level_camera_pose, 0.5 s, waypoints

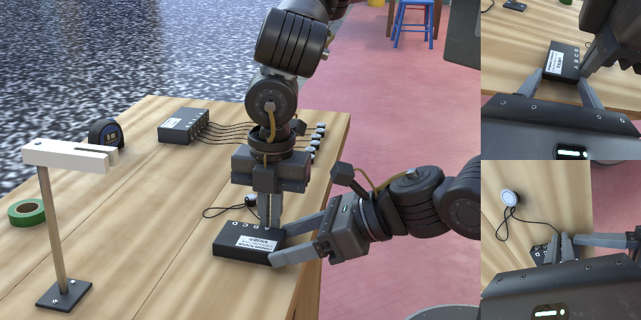R 43 448 724, 0 100 0, 95 0 -30, 6. L 63 448 669, -83 49 27, 31 0 95, 69. Camera 467, 0 42 91, 100 1 0
R511612431500600500595500470006 L516612417417549527531500595069

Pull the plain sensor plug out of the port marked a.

R511612432500600500595500470000 L515612416417549526530500596059
